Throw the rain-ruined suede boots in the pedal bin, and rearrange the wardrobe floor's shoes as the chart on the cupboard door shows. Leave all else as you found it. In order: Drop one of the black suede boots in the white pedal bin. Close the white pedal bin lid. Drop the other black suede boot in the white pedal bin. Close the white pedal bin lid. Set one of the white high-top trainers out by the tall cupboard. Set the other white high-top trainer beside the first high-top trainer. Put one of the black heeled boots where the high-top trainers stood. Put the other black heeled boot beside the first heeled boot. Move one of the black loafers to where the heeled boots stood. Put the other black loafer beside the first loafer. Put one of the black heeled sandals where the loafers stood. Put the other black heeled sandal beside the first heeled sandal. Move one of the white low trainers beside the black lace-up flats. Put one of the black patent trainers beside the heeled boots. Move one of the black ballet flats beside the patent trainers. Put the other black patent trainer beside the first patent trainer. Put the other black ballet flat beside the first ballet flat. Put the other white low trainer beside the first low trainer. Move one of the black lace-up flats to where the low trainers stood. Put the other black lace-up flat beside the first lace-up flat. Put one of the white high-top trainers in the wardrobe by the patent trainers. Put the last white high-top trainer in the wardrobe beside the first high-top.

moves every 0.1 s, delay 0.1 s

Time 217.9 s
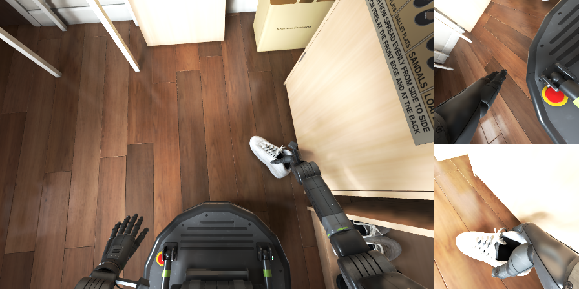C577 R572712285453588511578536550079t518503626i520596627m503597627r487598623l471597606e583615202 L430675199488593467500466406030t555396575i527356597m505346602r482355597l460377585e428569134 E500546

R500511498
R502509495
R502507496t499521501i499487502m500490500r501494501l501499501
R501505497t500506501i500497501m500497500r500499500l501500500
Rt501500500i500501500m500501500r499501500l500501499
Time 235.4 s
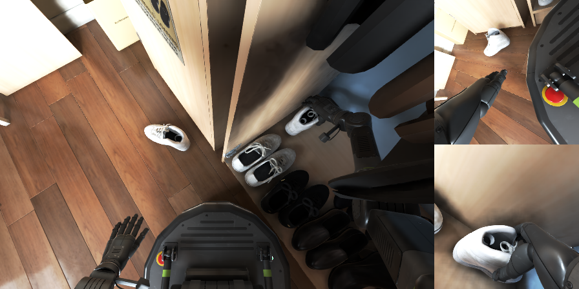C577 R604689329509598519450488585090t515498625i520606624m504601625r488597622l472598606e590606239 L430675199488593467500466406030t555396575i527356597m505346602r482355597l460377585e428569135 E500546

hold
Rt501513501i501492502m500495500
Rt501515501i501492502m500494500r500499500l500499500
Rt501516501i501491502
Rt501517501i501491503m500494501
Rt501519501i500490503
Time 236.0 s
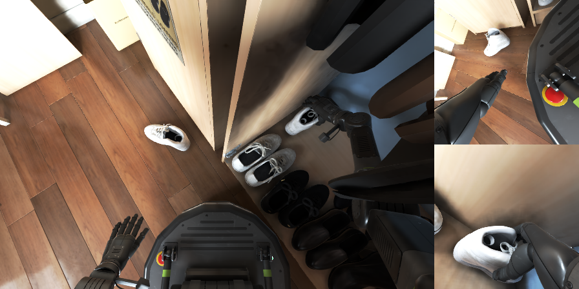C577 R603689329509598519450488586085t515500625i520602625m504598625r488596622l472596606e590606239 L430675199488594467500466406030t555396575i527356597m505346602r482355597l460377585e428569135 E500546

hold
Rt501521500i500491502m500493500l500500501
hold
Rt501523500i501489502m500492500
Rt501525500i501488503m500492500r499499500
Rt501526499m500492500
Rt501528499i500488502m500491500
hold
Rt501530498i500488502m500490500r500498500l500499501
R500502497t502531498i501489502m500488500
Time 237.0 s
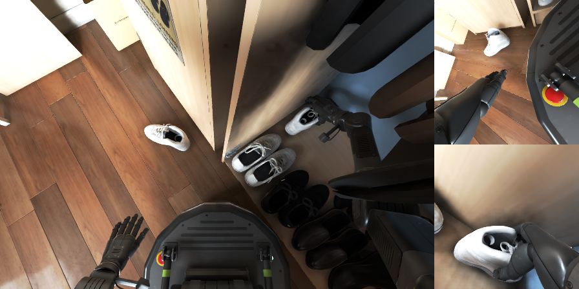C577 R603689329509598519449488585080t515502625i520595627m504599625r487596622l472596606e590606239 L430675199488594467500466406030t555396575i527356597m505346602r482355597l460377585e428569135 E500546

R500499495499499498500t502532498i501488502
R500493494t502533497i501486502m500487500
R499485495t501535497i500486502
R499473498
R499465499t501537496i500485502m500487500
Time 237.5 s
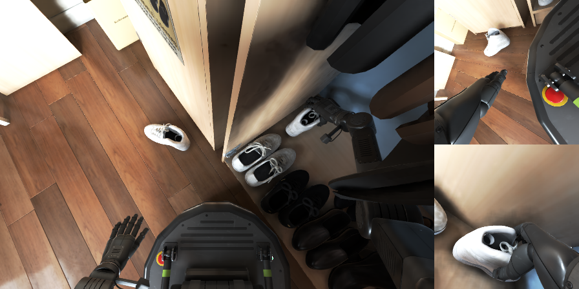C577 R603686327510598518449490585080t516502625i520595627m504598625r487594622l472594608e592607234 L430675199488593467500466406030t555396575i527356597m505346602r482355597l460377585e428569134 E500546

R499465498t501538496m500486500
R498467498t501540495i500484502
R499470498
R500473499t502542494i499483501
R500482499
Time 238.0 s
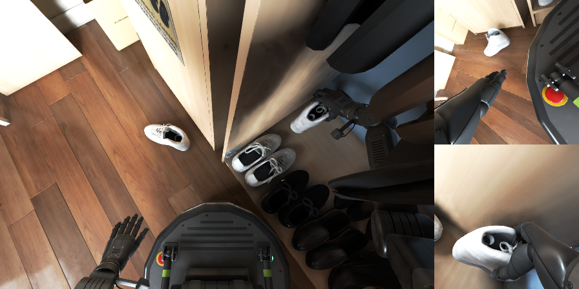C577 R603669326510598518449490585079t516502625i521595627m504598625r487594622l472594608e598606225 L430675199488593467500466406030t555396575i527356597m505346602r482355597l460377585e428569134 E500546

hold
Rt501543493i500482501m500484499r500499500l500501500
hold
R499497500
R499497499
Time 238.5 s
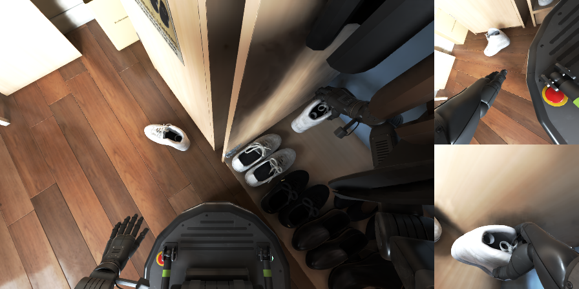C577 R603667326510598518449490585079t517503625i521595627m504599625r487593622l472594607e599606224 L430675199488593467500466406030t555396575i527356597m505346602r482355597l460377585e428569134 E500546

R498497495
R498497488e498504488
R497495481501499501500e498505480
R495493475502499502500e499504473
R495490469502499502500e501502466
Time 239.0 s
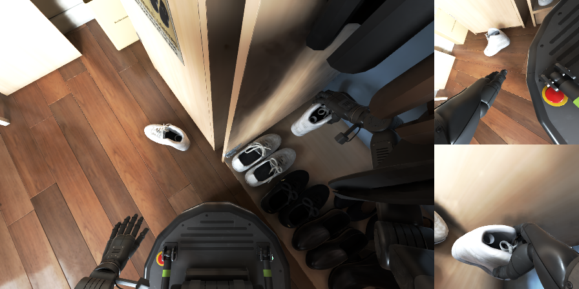C577 R602666320509598518448489585078t517504625i521595626m504597625r487593622l472594607e599607219 L430675199488593467500466406030t555396575i527356597m505346602r482355597l460377585e428569134 E500546

R495487463502498502500e501500461
R495483458502497502500e502498456
R495478456503497502500e502494454
R495475454502496502500e503490453
R494471454502495503500e503486454
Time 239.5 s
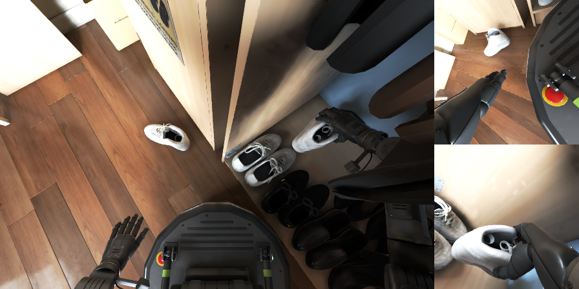C577 R599658300504597523445483582077t517504625i521595626m504596625r487593622l472594607e600606198 L430675199488593467500466406030t555396575i527356597m505346602r482355597l460377585e428569135 E500546

R493470455502495503500e502484456
R492469459502495503500
R491470462502494502500
R491473468502494502500
R492477474501495502500
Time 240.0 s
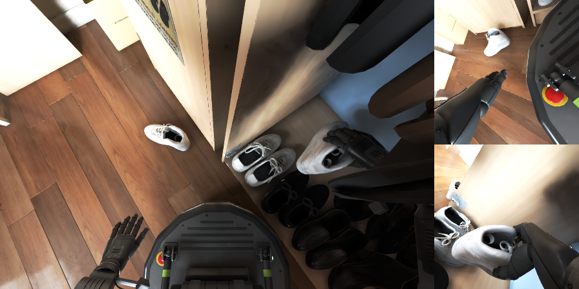C577 R595643278497596527438477575077t517504625i521595626m504596625r487593622l472594607e601598175 L430675199488594467500466406030t555396575i527356597m505346602r482355597l460377585e428569135 E500546

R493482481501496502500
R495488488
R497494495500499500500
hold
R500498500
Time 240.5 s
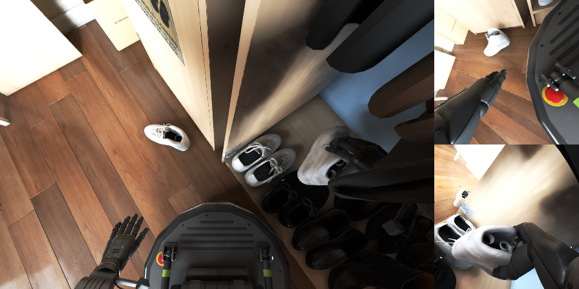C577 R592637271494596527435476572077t517504625i521595626m504596625r487593622l472594607e600593167 L430675199488594467500466406030t555396575i527356597m505346602r482355597l460377585e428569135 E500546

hold
hold
R496497494500499501500
R490496486500497502500
R484496478500495502500
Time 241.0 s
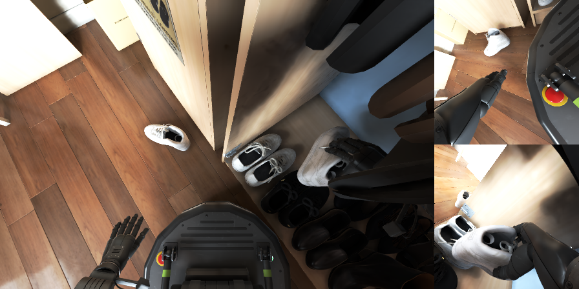C577 R591637269493596527434475571077t516503625i521595626m504596625r487593622l472594607e600592166 L430675199488593467500466406030t555396575i527356597m505346602r482355597l460377585e428569135 E500546

R481495473499494502500
R477493467499493503500
R473491462499491504500
R470489457499490504500
R471486457500490503500
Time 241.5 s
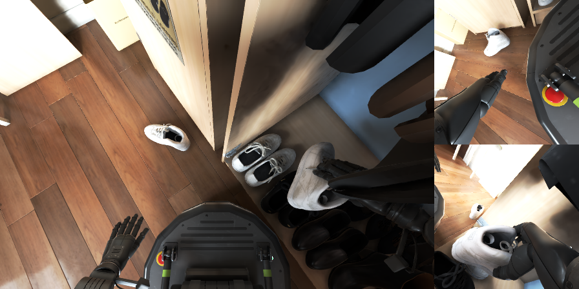C577 R579634252484596524427473562077t516504625i521595626m504596625r487593622l472594607e595586155 L430675199488594467500466406030t555396575i527356597m505346602r482355597l460377585e428569135 E500546

R471484458500490503500
R471482458500489503500
R474482462500490503500
R477484468501492503500
R481486474501493502500
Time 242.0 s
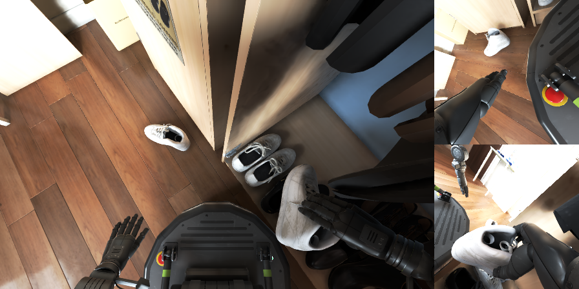C576 R564626230476595520418469548077t516504625i521595626m504596625r487593622l472594607e585571140 L430675199488594467500467406030t555396575i527356597m505346602r482355597l460377585e428569135 E500546

R485487478500494502500
R490490485500496502500
R495495494
hold
hold
